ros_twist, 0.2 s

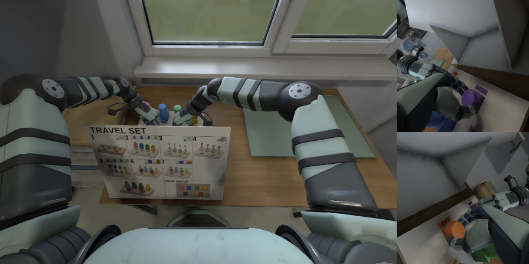R 506 65 821, 1 -2 -100, -12 99 -2, 32, tips 13 15 105, 19 60 105, 5 59 105, -8 37 47. L 523 203 824, -2 0 -100, 39 92 -1, 32, tips 13 -16 104, 20 -60 105, 6 -60 105, -9 -37 47. Base. Head 0 57. Camera 125 1 1399, 54 0 -84, 0 -100 0

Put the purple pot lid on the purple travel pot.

right_twist: {linear: {x: 0.000, y: 0.000, z: 0.004}, angular: {x: 0.00, y: 0.00, z: 0.00}}
right_gripper: {position: 0.032}
right_thumb: {thumb_x: -0.004, thumb_y: -0.005, thumb_z: 0.001}
right_index: {index_x: 0.001, index_y: 0.007, index_z: 0.001}
right_middle: {middle_x: 0.000, middle_y: 0.006, middle_z: 0.001}
right_ring: {ring_x: 0.000, ring_y: 0.000, ring_z: 0.000}
left_twist: {linear: {x: 0.000, y: 0.000, z: 0.000}, angular: {x: 0.00, y: 0.00, z: 0.00}}
left_gripper: {position: 0.033}
left_thumb: {thumb_x: -0.001, thumb_y: 0.010, thumb_z: 0.000}
left_index: {index_x: 0.001, index_y: -0.006, index_z: 0.000}
left_middle: {middle_x: 0.000, middle_y: -0.007, middle_z: 0.000}
left_ring: {ring_x: 0.000, ring_y: 0.000, ring_z: 0.000}
cmd_vel: {linear: {x: 0.000, y: 0.000}, angular: {z: 0.00}}
head: {pan: 0.00, tilt: 0.00}
